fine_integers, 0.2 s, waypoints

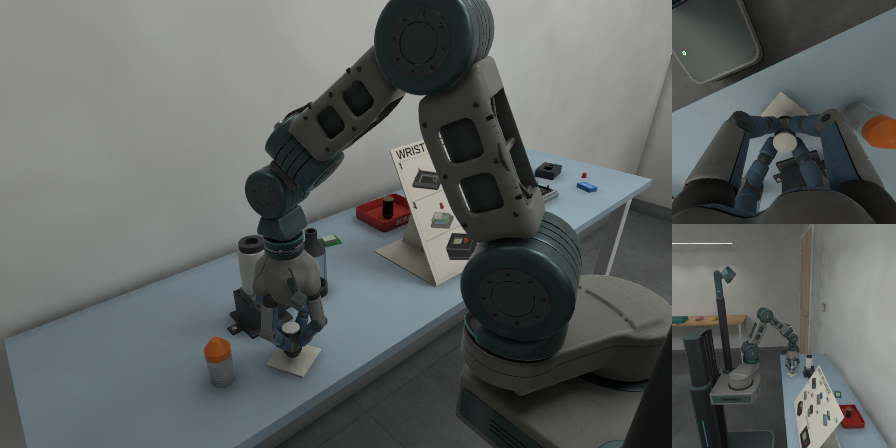R 409 292 818, 0 0 -100, 91 41 0, 23, tips 0 -19 158, 21 0 157, 0 23 158, -21 0 157. Camera -111 568 1322, 72 -52 -46, -59 -80 -3
40872,29184,81840,17042,26372,-12,2319,0,-1895,15808,2126,0,15691,0,2323,15818,-2130,0,15744

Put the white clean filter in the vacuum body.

41269,29097,85328,17046,26373,-20,855,0,-708,15277,823,0,15047,0,524,14920,-526,0,14938
